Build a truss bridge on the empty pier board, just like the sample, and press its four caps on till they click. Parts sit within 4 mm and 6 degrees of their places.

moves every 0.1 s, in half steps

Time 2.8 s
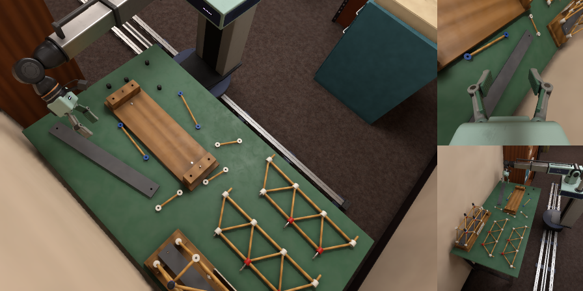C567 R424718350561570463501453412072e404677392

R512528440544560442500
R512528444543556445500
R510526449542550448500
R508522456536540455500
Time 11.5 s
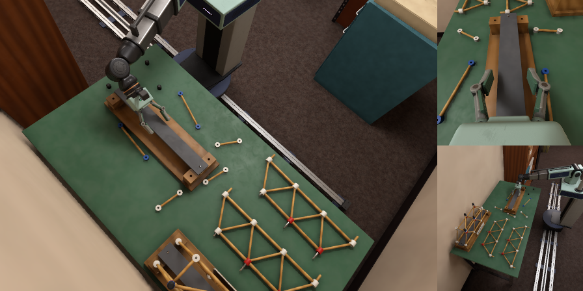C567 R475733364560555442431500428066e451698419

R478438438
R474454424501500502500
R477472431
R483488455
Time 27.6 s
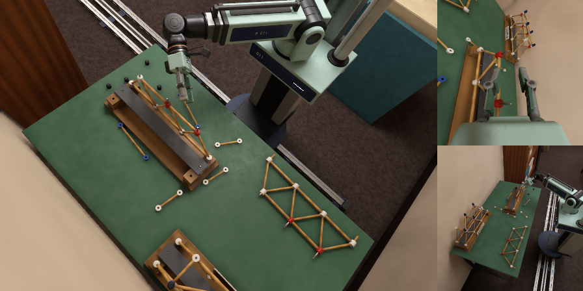C567 R499694370523532408462416462035e510677429

B501516500
B500527500
B500537500
B501545500
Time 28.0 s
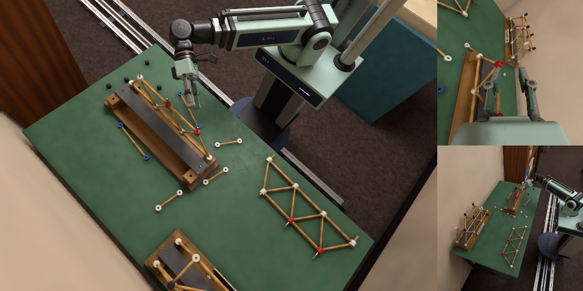C567 R506694363523531408462416462035e517677422

B501552500
B500559500
B501564500
B502567500
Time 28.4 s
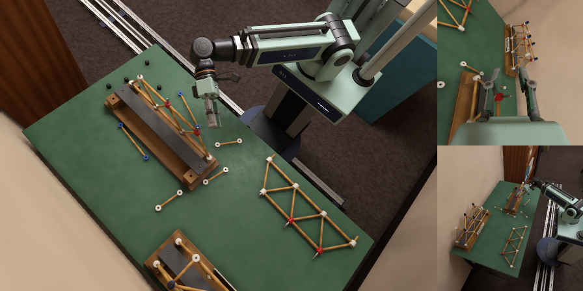C567 R522694349523531408462416462035e535677405

B501569500
B500569500
B501568500
B501565500
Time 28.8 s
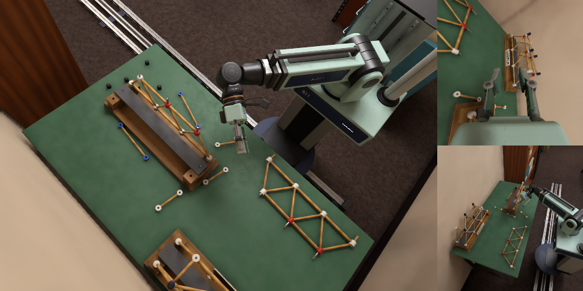C567 R543694328523532408462416462035e557677384

B501561500
B501555500
B500549500
B500541500
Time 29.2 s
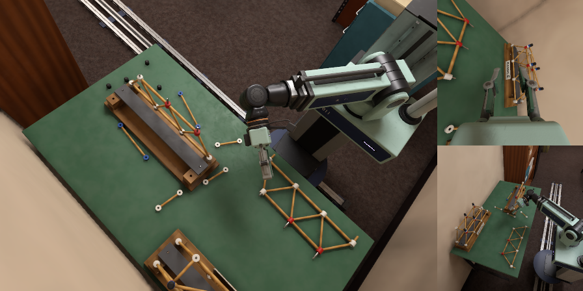C567 R563694309523532408462416462035e574677367

B501531500
B501521500
B500511500
hold
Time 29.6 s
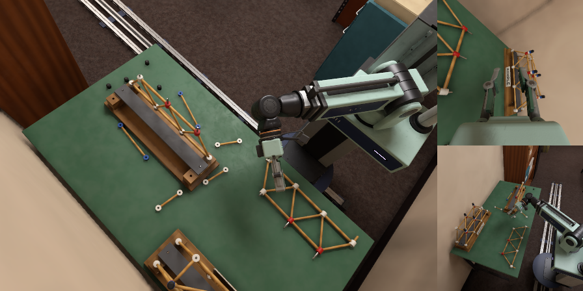C567 R571694302523532408462416462035e581677360

hold
hold
hold
hold
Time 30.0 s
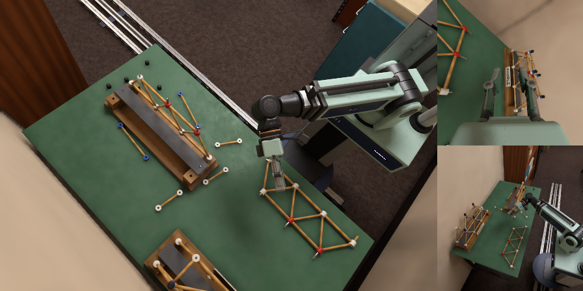C567 R570694302523532408462416462035e581677361

hold
R507516492507500492500
R517536484518502483500
R530562471531502472500
R543580465540504464500
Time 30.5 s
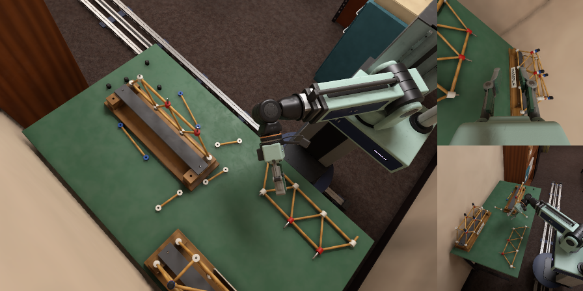C567 R572699300525537411456422455035e582678358

R559594460548504456500
R569604459552504451500
R576608458556504450500
R574608459556504450500
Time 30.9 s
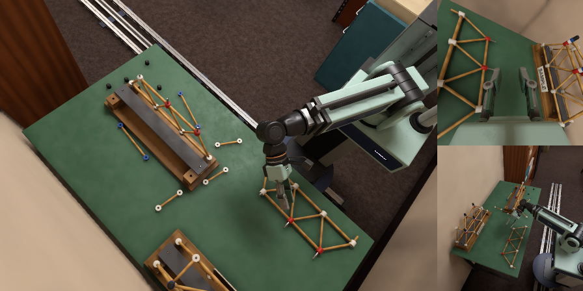C567 R583715293535552422438451439035e586684347

R568600462553504453500
R561592465549504458500
R548574471539504464500
R537558476531502472500
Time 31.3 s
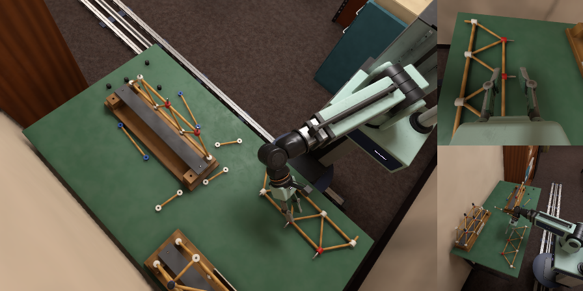C567 R593731287548562437429486431035e587692335

R526540484522502481500
R515524491514500487500
R509512496
R504506498
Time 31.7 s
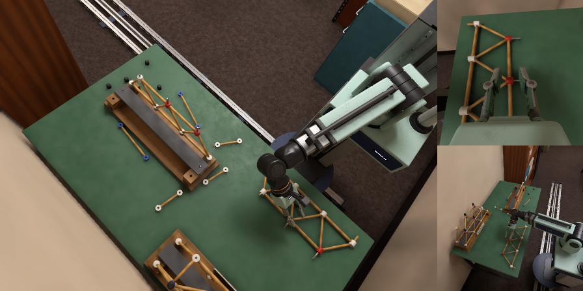C567 R596736285553563443427499431035e587696330

hold
hold
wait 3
R500518500
R500536500
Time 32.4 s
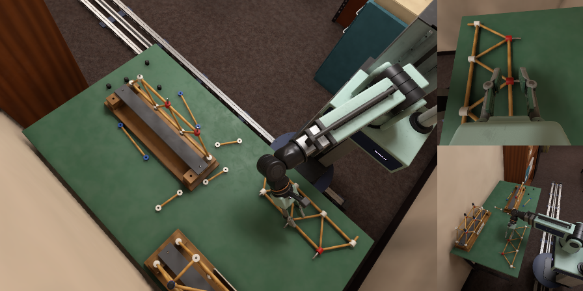C567 R597737285554563443428500431035e587697330

R500546500
R500544500
R500536500
R500526500
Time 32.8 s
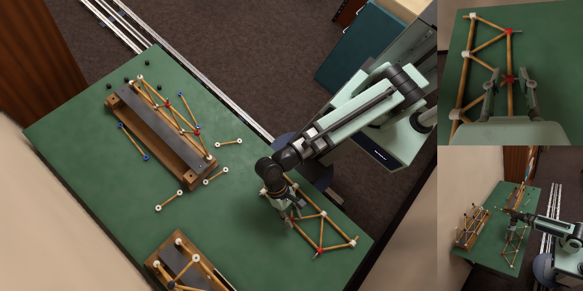C567 R597744285554563443428500431035e587703330

R500518500
hold
hold
R500502500
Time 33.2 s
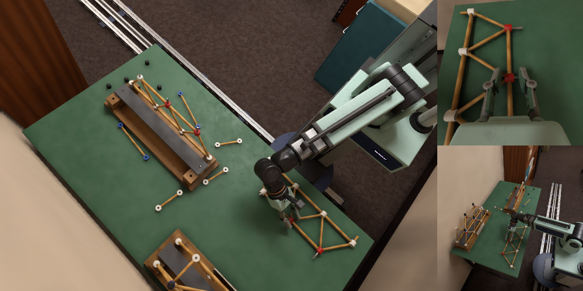C567 R597746285554563443428500431035e587704330

hold
hold
R500500500500500500466
hold
hold
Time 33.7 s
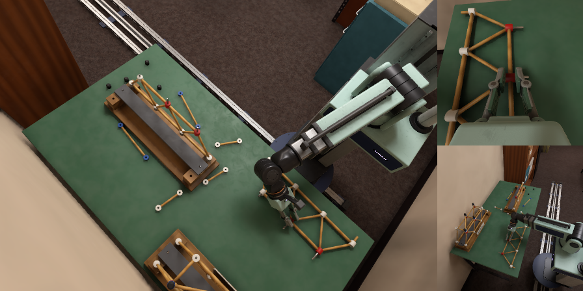C567 R597746285554563443428500431019e587704330

hold
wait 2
R500488500499500503500
R498468501496502506500
R496438500492502512500
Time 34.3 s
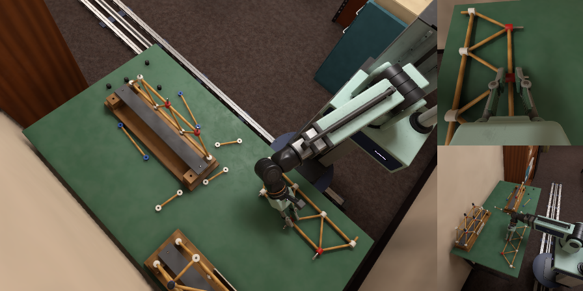C567 R597744285553563443428498431019e587703330

R492410497489502518500
R481388491485504525500
R466374485480506529500
R452368478478508532500
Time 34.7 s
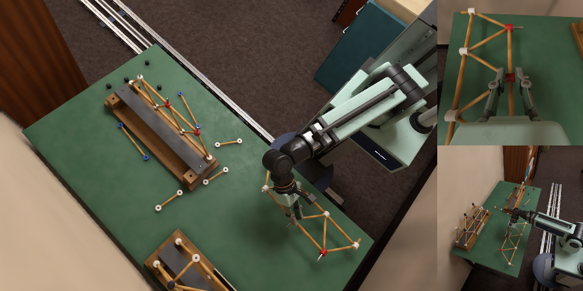C567 R594728284543565438427484433019e590689332

R440366475476510533500
R433366474474512534500
R429366475470514536500
R424368478469518538500
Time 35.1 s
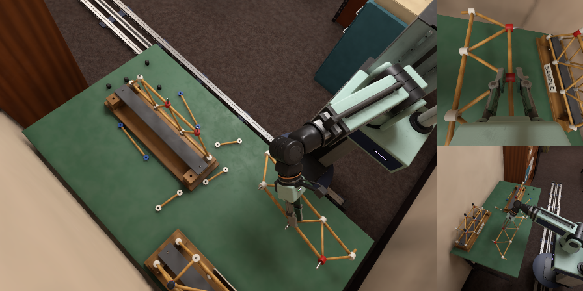C567 R584707280527563427429462441019e590673334

R418370480467522539500
R413374483466526540500
R406376488464530541500
R397384492463534544500
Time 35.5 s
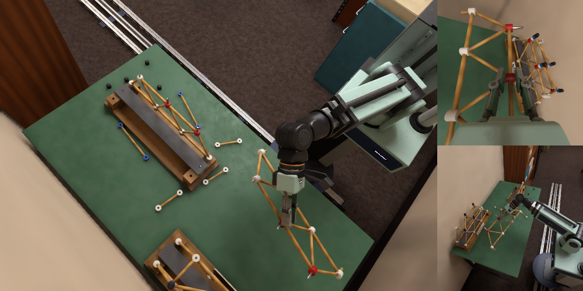C567 R570686277503552414434437459019e590661337

R390390496461540544500
R383404499461546544500
R379418505461552544500
R377436511463556544500
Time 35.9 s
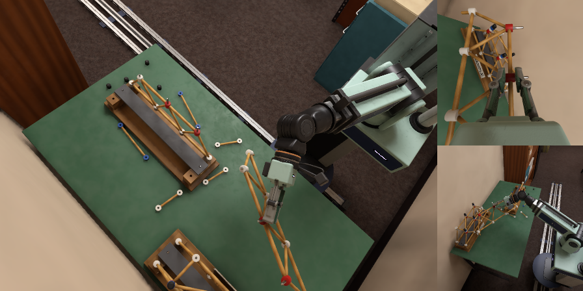C567 R552669276472529409446416489019e589658340

R382452517466562540500
R391472522470564536500
R407486528476564533500
R423498533482562528500
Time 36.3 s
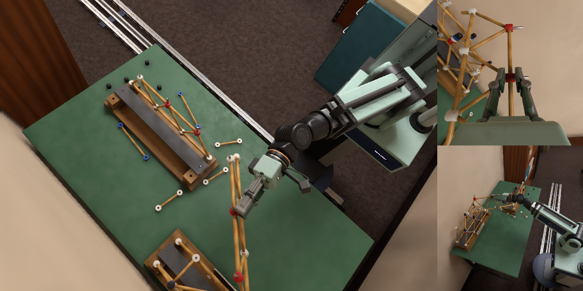C567 R534663279439504421468408520019e590665336

R439506539488560521500
R453510542491556518500
R462512546491554515500
R469514556493556514500
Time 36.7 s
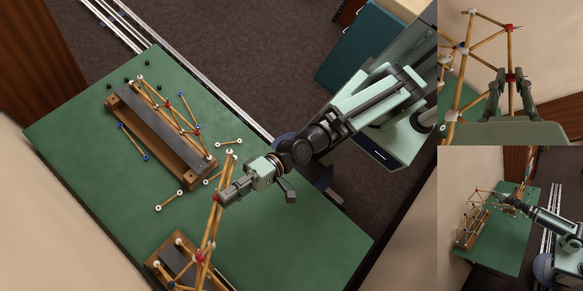C567 R525663285417491444488407534019e593671331

R473518570496562511500
R481520588500568509500
R487522605501574506500
R496522621502578504500
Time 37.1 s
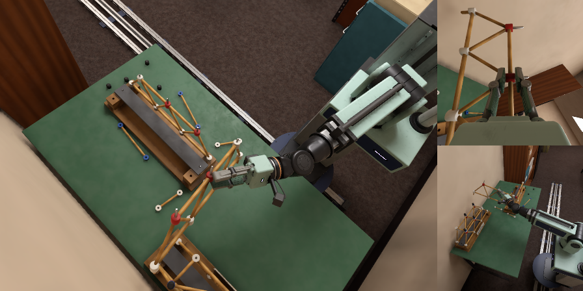C567 R521666296405485472504407537019e596676326

R502520633503580501500
R493520629503582497500
R468522612504582494500
R438522590505582491500
